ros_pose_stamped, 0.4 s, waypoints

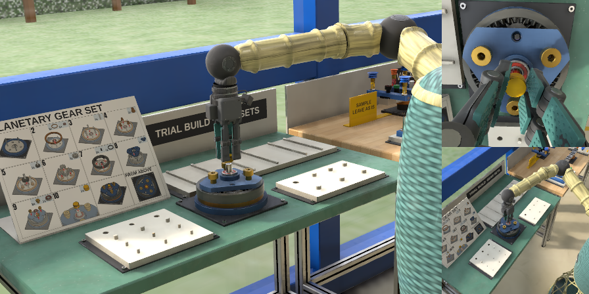R 731 -162 144, 0 0 -100, -86 51 0, 21. Camera -224 1076 615, 59 -75 -28, -79 -61 -6
pose: {position: {x: 0.7309, y: -0.1624, z: 0.1436}, orientation: {x: -0.497, y: 0.868, z: -0.002, w: 0.001}}
gripper: {position: 0.0209}

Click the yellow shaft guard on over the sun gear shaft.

pose: {position: {x: 0.7304, y: -0.1620, z: 0.1293}, orientation: {x: -0.497, y: 0.868, z: -0.002, w: 0.001}}
gripper: {position: 0.0112}
